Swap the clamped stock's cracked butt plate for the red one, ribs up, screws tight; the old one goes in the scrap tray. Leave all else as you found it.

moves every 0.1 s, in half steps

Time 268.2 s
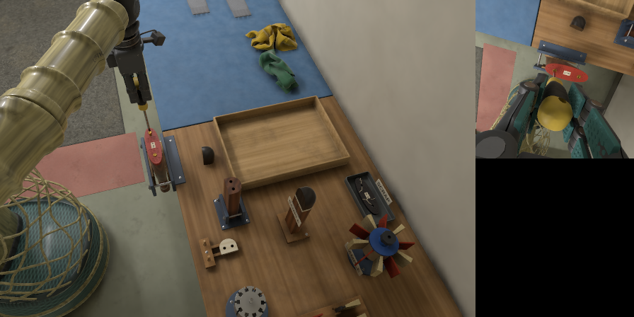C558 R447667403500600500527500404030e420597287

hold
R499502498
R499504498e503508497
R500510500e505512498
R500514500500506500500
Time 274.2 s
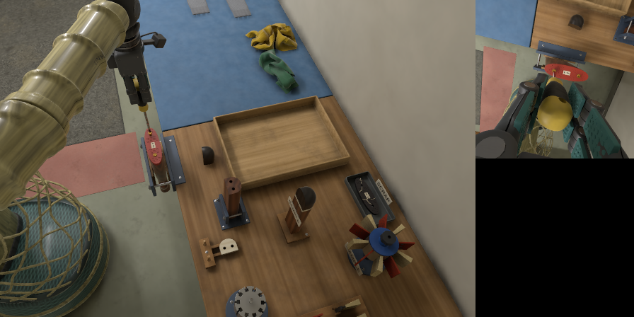C558 R447668402500600500525500403030e420598286

hold
hold
hold
hold
R497500503
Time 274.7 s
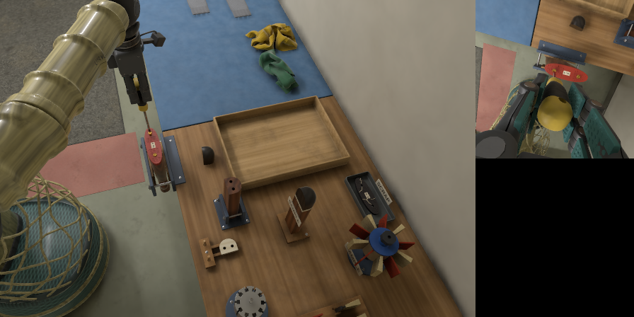C558 R447668402500600500527500404030e421599286

hold
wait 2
R499502498
R499506498
R500512500
R500514500500508500500
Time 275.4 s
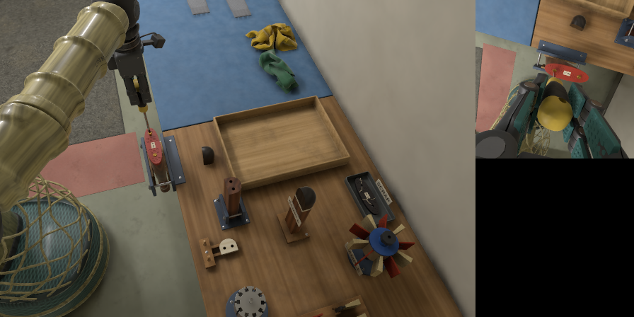C558 R447669402500600500527500404030e421599286

R498512501500544500500e495488504
R498512501500584500500e489474509
R499512503500604500500e484464514
R499512503501610502500e482462515
R499512503501610502500e481460515
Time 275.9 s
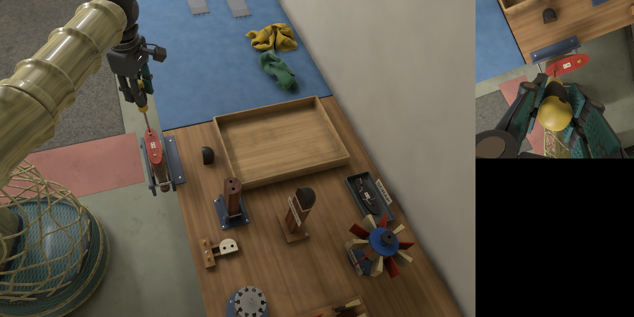C558 R447669403501600500455500411030e417591288

R498512501502608499500e479458516
R500512500502608499500e477456517
R500512500500610500500e475454522
R501514502500610500500e475454527
R500514500500612500500e470450531
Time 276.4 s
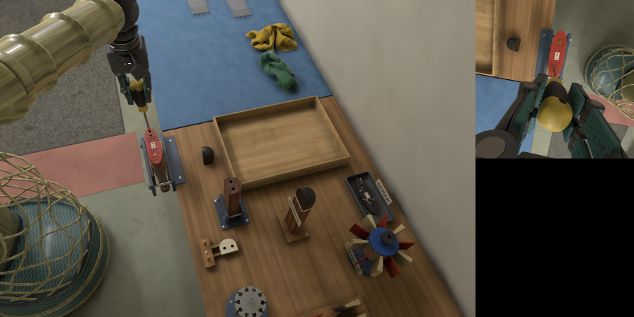C558 R446669403500600500402500481030e410578293

R500514500500614500500e466446537
R500514500498614501500e465446540
R498514501498614501500e464446547
R497514499498616501500e459446554
R497514499499618503500e455446560
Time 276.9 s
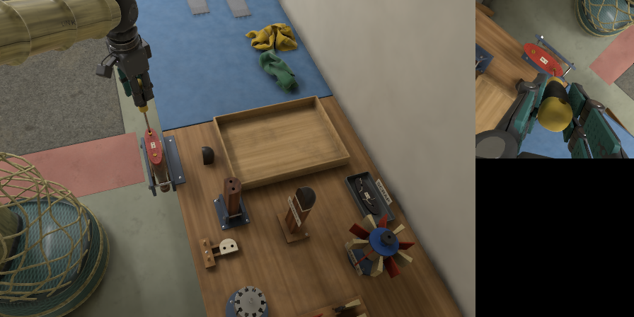C558 R446669403501600501445500583030e399562303

R497514499499620503500e455448565
R498514501499622503500e454450572
R498514501499620503500e450452578
R498514501498620501500e448456583
R497514499498620501500e446460589
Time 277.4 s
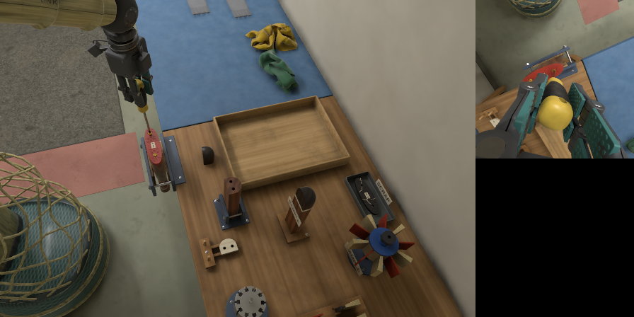C558 R446669403501600501551499586030e385548321

R499514498498620501500e442466595
R499514498496620502500e443472601
R499514498496612502500e446480599
R499514498496572502500e468490570
hold
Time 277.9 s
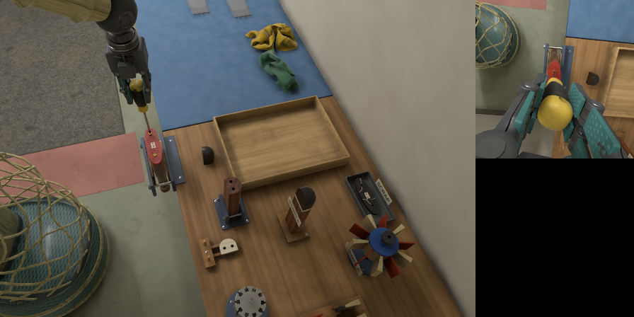C558 R446669404501600501600498509030e370541341

hold
hold
R499500498
R497490499497492503500
R497488499497450503500
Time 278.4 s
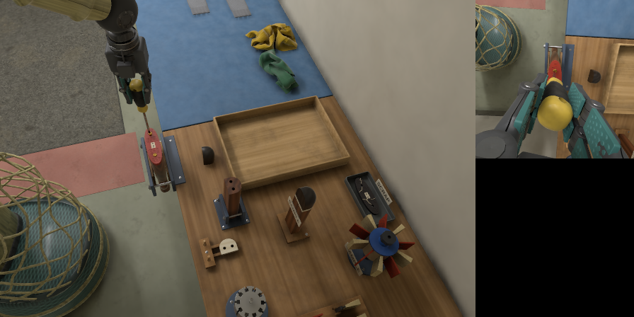C558 R446669403500600500600500507030e370540341

R500494500498406501500e548518427
R502498499500386500500
R502500499501382502500e564536409
R501500502501382502500
R501500502501384502500e563548421
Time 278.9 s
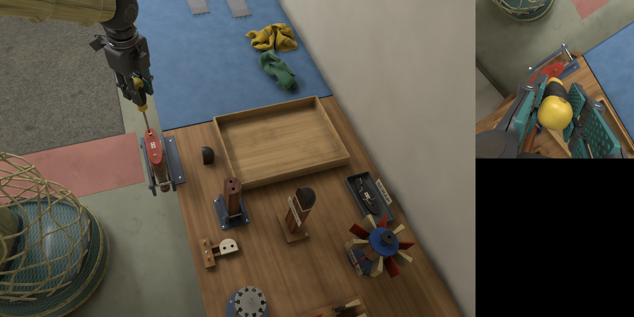C558 R446668403500600500546500589030e385548320

R500500500501382502500
R500502500501382502500e557556432
R500502500500382500500e555560437
R500500500500382500500
R500500500498384501500e548560452
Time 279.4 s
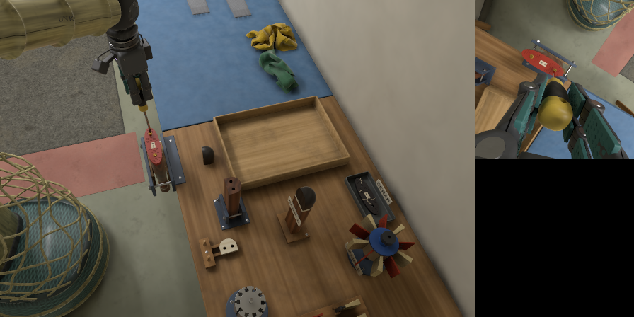C558 R446668403500600500441500580030e400563302

R500500500498386501500
R501502502501388502500e541558464
R501500502501388502500e539558465
R500500500500390500500
R500500500500392500500e530552475
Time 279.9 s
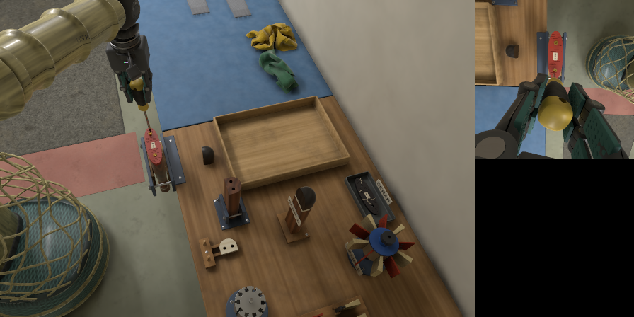C558 R447668403500600500401500487030e410578293

R498500501500392500500
R500502500498392501500e528552480
R498500501498392501500
R499500503501392502500e525548487
R499500503501392502500e523548487
